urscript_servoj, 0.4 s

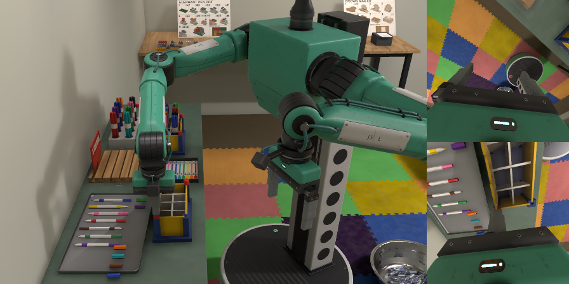R joints 86 -6 -103 63 -88 77 4, 609 146 114, 1 0 -100, -92 40 -1, 0. L joints 132 88 -118 113 96 -102 25, 434 515 321, 0 0 -100, 0 -100 0, 110. Torso joints 654. Base. Camera 879 1067 850, -39 -79 -48, -90 44 0
servoj([1.4956, -0.1101, -1.8020, 1.1031, -1.5441, 1.3367, 0.0611]) # right
rq_move(255) # right
servoj([2.2963, 1.5441, -2.0659, 1.9758, 1.6795, -1.7743, 0.4369]) # left
rq_move(0) # left
set_torso([0.654])
set_base([0.000, 0.000, 0.0000])

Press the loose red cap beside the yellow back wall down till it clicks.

servoj([1.5142, -0.1013, -1.7923, 1.1217, -1.5314, 1.3543, 0.0662]) # right
servoj([2.2993, 1.5429, -2.0633, 1.9753, 1.6822, -1.7792, 0.4381]) # left
set_torso([0.652])
set_base([0.000, 0.000, 0.0004])
